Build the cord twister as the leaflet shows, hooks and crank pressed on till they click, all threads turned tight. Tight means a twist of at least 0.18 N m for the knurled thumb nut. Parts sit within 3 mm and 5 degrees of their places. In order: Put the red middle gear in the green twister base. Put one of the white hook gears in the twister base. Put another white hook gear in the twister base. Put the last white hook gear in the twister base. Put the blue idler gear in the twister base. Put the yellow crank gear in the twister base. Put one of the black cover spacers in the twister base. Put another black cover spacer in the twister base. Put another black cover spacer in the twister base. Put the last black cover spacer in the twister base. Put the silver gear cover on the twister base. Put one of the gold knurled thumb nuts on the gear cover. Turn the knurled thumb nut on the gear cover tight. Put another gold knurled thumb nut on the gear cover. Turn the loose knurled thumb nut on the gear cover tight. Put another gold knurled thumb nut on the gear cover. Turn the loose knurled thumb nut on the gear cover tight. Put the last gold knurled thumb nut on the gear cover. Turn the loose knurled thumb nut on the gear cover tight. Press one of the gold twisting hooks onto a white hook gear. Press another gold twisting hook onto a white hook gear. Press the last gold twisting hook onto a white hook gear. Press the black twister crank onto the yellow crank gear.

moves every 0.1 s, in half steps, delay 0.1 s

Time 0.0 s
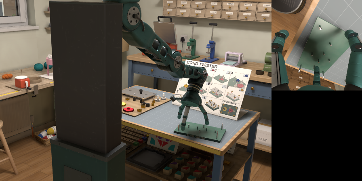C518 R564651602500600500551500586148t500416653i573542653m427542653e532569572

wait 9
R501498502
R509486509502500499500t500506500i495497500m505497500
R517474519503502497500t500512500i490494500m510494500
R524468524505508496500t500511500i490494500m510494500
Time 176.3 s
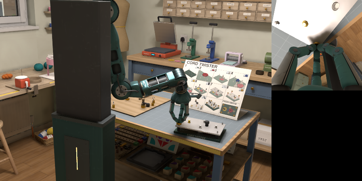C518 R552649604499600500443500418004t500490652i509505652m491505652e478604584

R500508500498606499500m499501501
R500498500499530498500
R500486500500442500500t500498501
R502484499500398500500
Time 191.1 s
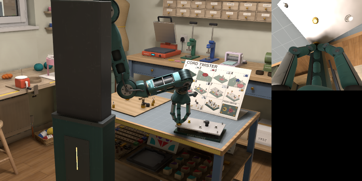C518 R552649604500600500514500401005t500489652i509505652m490506652e489602584

hold
hold
R502512499498552501500
R502514499498602501500
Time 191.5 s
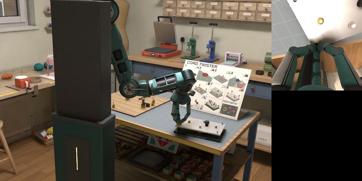C518 R552649604500600500505500400005t500490652i509505652m490505652e488602584

R500514500500618500500
R500514500500620500500
R500512500500618500500
R501508502499606498500t500499501
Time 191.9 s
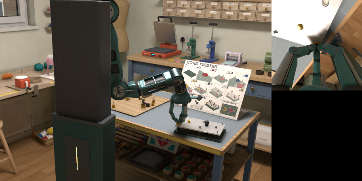C518 R551649604499600500426499432005t500490652i509505652m491505652e476605584

R501498502499530498500
R501486502499442498500
R502484499500398500500
R504492499500386500500
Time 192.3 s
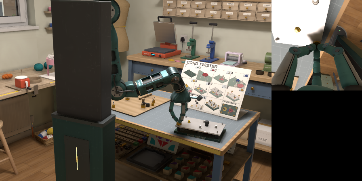C518 R551647605499600499443499418006t500489653i510506653m491505653e478604584

R504508499500384500500
R502522499502388499500
R500520500502462499500
R499514498500556500500
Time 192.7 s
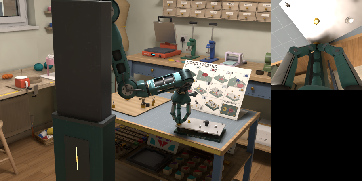C518 R552649604500600500504500400005t500489653i509505653m491505653e487602584

R499514498498606501500
R498514501498620501500
R498512501500620500500
R500510500500614500500t500499500
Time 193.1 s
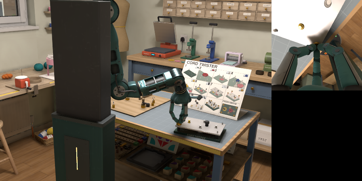C518 R552649604500600500429500429005t500490652i510506653m491505652e476605584

R500500500499548498500
R498488501499456498500
R500484500500402500500
R504488499500386500500
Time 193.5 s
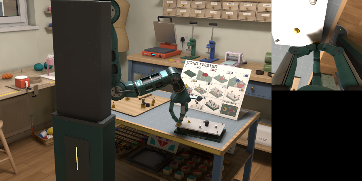C518 R551647605499600499439499421006t500489652i510506653m491505653e477605584

R504504499500384500500
R502522499500384500500
R502522501502444499500
R501514502502540499500
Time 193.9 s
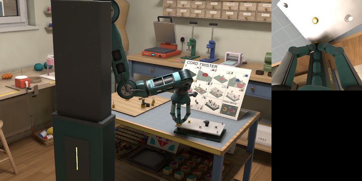C518 R552649604500600500505500400005t500489652i509505652m490506652e488602584

R500514500500600500500
R500514500498618501500
R501512502498620501500
R500510500499616498500
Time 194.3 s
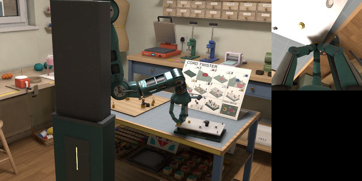C518 R552649604499600499432499426005t500489652i509505652m490506652e477605584

R501502502501564498500t500500501
R501490502499474498500
R502484499500412500500
R504488499500388500500
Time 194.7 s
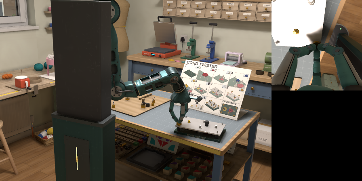C518 R551648604499600499436499423006t500489653i510506653m491505653e477605584

R502502499500382500500
R502518499502382499500
R502522501502428499500
R501514502500520500500
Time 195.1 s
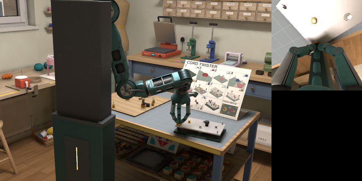C518 R552649604500600500506500400005t500490653i509505653m490506653e488602584

R500514500498592501500t500499500
R499514498500618500500
R500514500500620500500
R500512500500616500500
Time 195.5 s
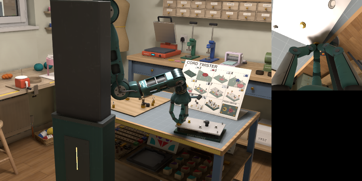C518 R552649604499600500436499423005t500490652i509505652m491505652e477604584

R500504500499580498500
R500492500499494498500
R501484502500420500500
R502486499500390500500
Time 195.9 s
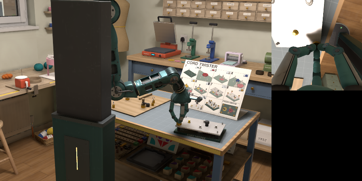C518 R551648605499600500433499426005t500489652i510506653m491505653e476605584

R502498499499384498500
R502514499502382499500
R502524501502412499500
R502518501500502500500
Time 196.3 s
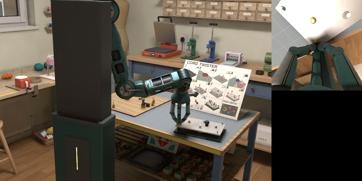C518 R551649604500600500501500400005t500489652i509505653m491505653e485603584

R502514499498582501500
R500514500500614500500
R500514500500620500500
R500512500500618500500
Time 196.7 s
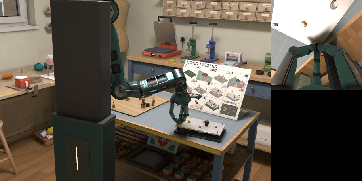C518 R551649604499600500439499421005t500489652i509505652m490506652e477604584

R500506500499594498500
R500496500499512498500
R502484499499430498500
R504484499499394498500
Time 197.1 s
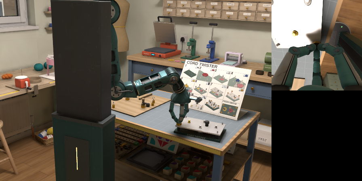C518 R551648604499600500430499429005t500489652i510505653m491505653e476605584

R502494499500384500500
R502512499500382500500
R502524501502398499500
R502520501500482500500
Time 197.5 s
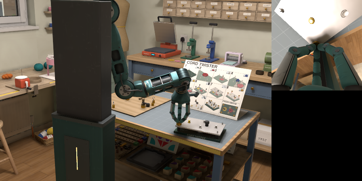C518 R552649604500600500506500400005t500489652i509505652m490505652e488602584

R500514500500570500500
R500514500500612500500
R500514500500620500500
R500512500500618500500
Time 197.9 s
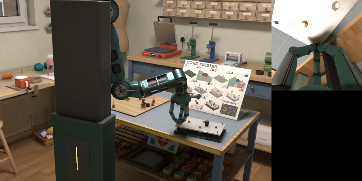C518 R552649604500600500443500418005t500489652i509505652m490506652e478604584

R501508502499606498500
R501498502499530498500
R501486502500442500500
R502484499500398500500
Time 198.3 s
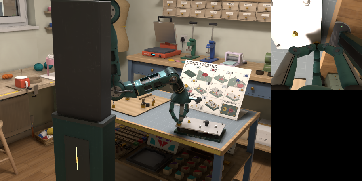C518 R551648605499600500427499432005t500489652i510506653m491505653e475605584

R504492499499386498500
R504508499500382500500
R502522499500384500500
R501518502502422499500
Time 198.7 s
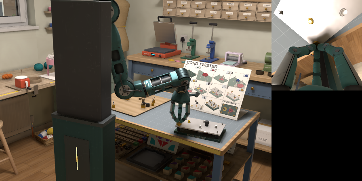C518 R552649604500600499505499400005t500489652i509505653m491505653e488602584

R501510502502470501500
hold
hold
R500512500498552501500
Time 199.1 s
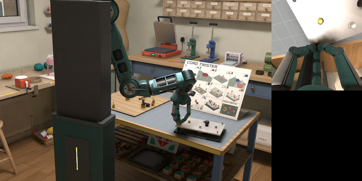C518 R552649604500600500519500402005t500489652i509505652m491505652e490602584

R500514500498600501500
R498514501498618499500
R498514501499620498500
R500512500500618500500
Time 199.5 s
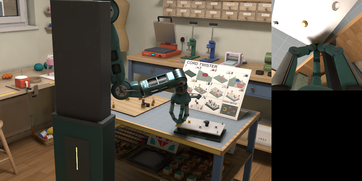C518 R552649604500600499452499412005t500489652i509505652m491505652e481604584

R501508502500606500500
R501498502499530498500t500499501
R500486500499444498500
R502484499499398498500
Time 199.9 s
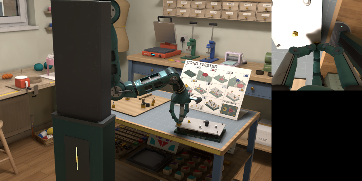C518 R551648605499600499427499432005t500489653i509505653m491505653e475605584

R502492499500384500500
R502508499500382500500t500501500
R504522499502390499500
R502520501502464499500
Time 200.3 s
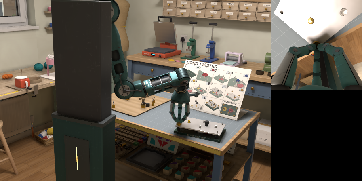C518 R552649604501600500504500400004t500490653i509505653m491505653e487602584

R500514500501556502500t500499500
R499514498498606501500
R498514499498620501500
R498512501500620500500
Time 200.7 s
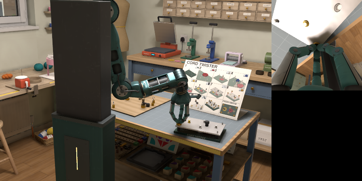C518 R552649604500600500456499410002t500491652i508505652m492505652e482604584

R500508500499614498500t500497501m498501501
R500500500499548498500
R500486500499456498500m497502501
R502482499500404500500t500498501i502501501
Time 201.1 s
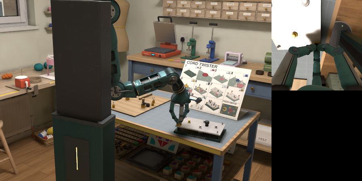C518 R551648604499600500424499435006t500488652i509505653m491505652e475605584

R504490499500386500500t500501500m499500500
R502506499500382500500i500500499m501500500
R502520501500384500500
R502522501502444499500i499500500
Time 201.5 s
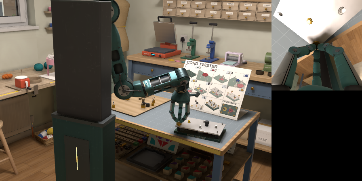C518 R552649604500600499501499400005t500489652i510505652m490506652e487603584

R500514500502540499500
R499514498500600500500
R500514500498618501500
R501512502498620501500
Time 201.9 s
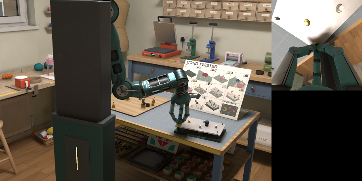C518 R552649604500600500460500408002t500491652i508505652m491505652e482604584

R500510500499618498500t500498501i502501501
R500502500499566498500t500497502
R500488500499474498500i503502502
R502482499500410500500t500497502
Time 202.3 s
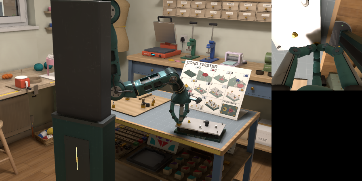C518 R551649605499600499422499438005t500489653i509505653m491505652e474605584

R504488499500388500500t500499500i501500500
R502502499500384500500t500501499
R500518500502382499500
R501524502502428499500
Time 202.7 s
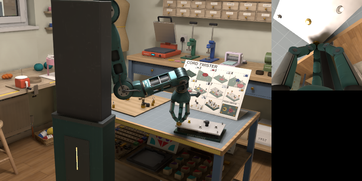C518 R551649604500600499497499400006t500489652i510506653m491505653e486603584

R502514501500520500500
R500514500498592501500
R500514500500618500500t500499501i500500501
R500512500500620500500
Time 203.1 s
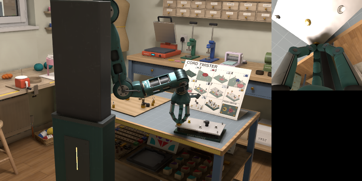C518 R552649604500600500454500411002t500491651i508505652m492505652e480604584

R500510500499618498500
R500508500499598498500t500497502
R500508500499554498500t500496502i503501502m498501502
hold
